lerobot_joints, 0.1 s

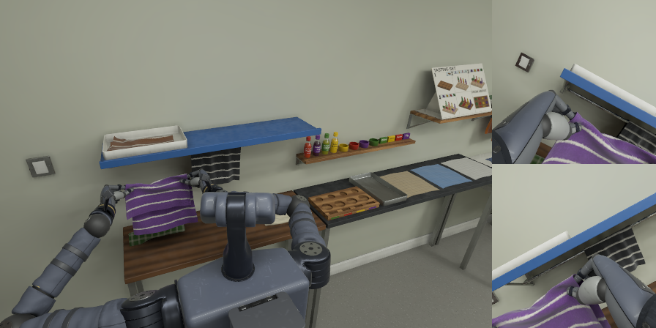R joints 82 27 -70 118 7 -76 137, 592 29 1229, 62 74 -26, 78 -54 32, 0, tips 14 41 125, 16 52 126, 6 45 62, -10 43 56, -22 42 51. L joints 57 69 -39 121 35 -38 116, 595 232 1231, 60 -76 -26, -79 -52 -31, 0, tips 15 -40 125, 16 -52 126, 7 -45 63, -10 -43 56, -22 -42 51. Torso joints 673. Base. Camera -455 174 1816, 83 -32 -45, -37 -93 -1
{"right_j1.pos": 81.9, "right_j2.pos": 27.2, "right_j3.pos": -70.1, "right_j4.pos": 118.2, "right_j5.pos": 6.6, "right_j6.pos": -75.7, "right_j7.pos": 137.4, "right_grip.pos": 0, "right_thumb_x.pos": 14.3, "right_thumb_y.pos": 40.7, "right_thumb_z.pos": 125.0, "right_index_x.pos": 16.4, "right_index_y.pos": 52.5, "right_index_z.pos": 125.9, "right_middle_x.pos": 6.5, "right_middle_y.pos": 44.9, "right_middle_z.pos": 62.5, "right_ring_x.pos": -10.3, "right_ring_y.pos": 43.3, "right_ring_z.pos": 55.9, "right_little_x.pos": -22.1, "right_little_y.pos": 42.1, "right_little_z.pos": 50.6, "left_j1.pos": 57.4, "left_j2.pos": 68.9, "left_j3.pos": -39.3, "left_j4.pos": 121.4, "left_j5.pos": 35.0, "left_j6.pos": -38.0, "left_j7.pos": 115.7, "left_grip.pos": 0, "left_thumb_x.pos": 14.7, "left_thumb_y.pos": -40.0, "left_thumb_z.pos": 125.4, "left_index_x.pos": 16.5, "left_index_y.pos": -52.1, "left_index_z.pos": 125.8, "left_middle_x.pos": 6.5, "left_middle_y.pos": -44.9, "left_middle_z.pos": 62.9, "left_ring_x.pos": -9.7, "left_ring_y.pos": -42.6, "left_ring_z.pos": 55.9, "left_little_x.pos": -21.8, "left_little_y.pos": -41.6, "left_little_z.pos": 50.8, "t1.pos": 673.1, "forward.pos": 0.0, "left.pos": 0.0, "turn_left.pos": 0.0}

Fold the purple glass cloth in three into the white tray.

{"right_j1.pos": 82.0, "right_j2.pos": 27.4, "right_j3.pos": -70.4, "right_j4.pos": 118.3, "right_j5.pos": 6.4, "right_j6.pos": -75.6, "right_j7.pos": 137.7, "right_grip.pos": 1, "right_thumb_x.pos": 15.7, "right_thumb_y.pos": 51.9, "right_thumb_z.pos": 120.7, "right_index_x.pos": 18.2, "right_index_y.pos": 41.6, "right_index_z.pos": 122.1, "right_middle_x.pos": 6.5, "right_middle_y.pos": 44.9, "right_middle_z.pos": 62.4, "right_ring_x.pos": -10.8, "right_ring_y.pos": 43.6, "right_ring_z.pos": 55.5, "right_little_x.pos": -21.6, "right_little_y.pos": 42.1, "right_little_z.pos": 50.5, "left_j1.pos": 57.5, "left_j2.pos": 69.4, "left_j3.pos": -39.9, "left_j4.pos": 121.6, "left_j5.pos": 34.4, "left_j6.pos": -37.6, "left_j7.pos": 116.4, "left_grip.pos": 0, "left_thumb_x.pos": 15.3, "left_thumb_y.pos": -51.8, "left_thumb_z.pos": 122.0, "left_index_x.pos": 18.2, "left_index_y.pos": -40.7, "left_index_z.pos": 122.2, "left_middle_x.pos": 6.6, "left_middle_y.pos": -44.9, "left_middle_z.pos": 62.8, "left_ring_x.pos": -9.9, "left_ring_y.pos": -42.4, "left_ring_z.pos": 56.1, "left_little_x.pos": -21.5, "left_little_y.pos": -41.6, "left_little_z.pos": 50.7, "t1.pos": 690.0, "forward.pos": 0.0, "left.pos": 0.0, "turn_left.pos": 0.0}
